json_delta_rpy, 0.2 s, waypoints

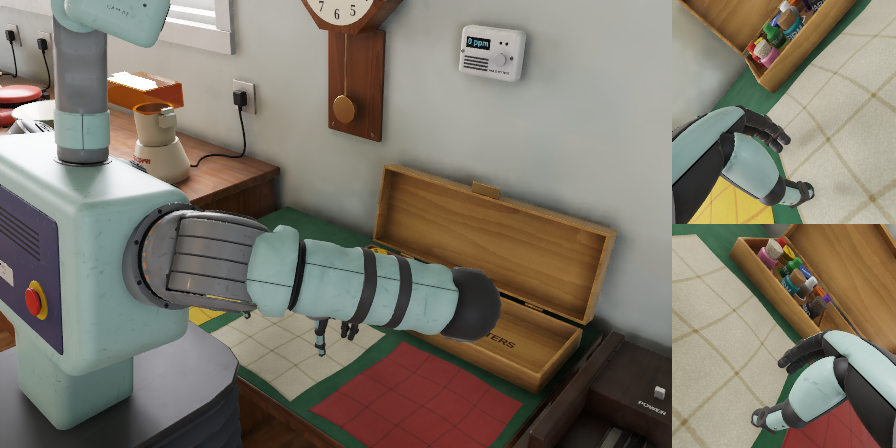R 388 -119 41, 0 0 -100, 100 3 0, 52, tips 13 7 105, 18 71 105, 4 73 105. L 383 82 24, 0 0 -100, -100 -3 0, 47, tips 12 -10 104, 18 -69 105, 4 -69 105. Base. Camera -282 -744 733, 66 61 -45, 68 -73 0

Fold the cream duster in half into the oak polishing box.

{"right": {"position": {"x": 0.0, "y": 0.8, "z": -14.0}, "grip": 0.57, "thumb": {"thumb_x": 0.0, "thumb_y": 4.1, "thumb_z": 0.0}, "index": {"index_x": 0.0, "index_y": -3.0, "index_z": 0.0}, "middle": {"middle_x": 0.0, "middle_y": -3.9, "middle_z": 0.0}}, "left": {"position": {"x": 1.1, "y": -0.1, "z": -5.0}, "thumb": {"thumb_x": 0.1, "thumb_y": -0.6, "thumb_z": 0.0}, "index": {"index_x": 0.0, "index_y": 0.4, "index_z": 0.0}, "middle": {"middle_x": 0.0, "middle_y": 0.4, "middle_z": 0.0}}, "base": {"forward": -0.1, "left": 0.1, "turn_left": 0.0}}
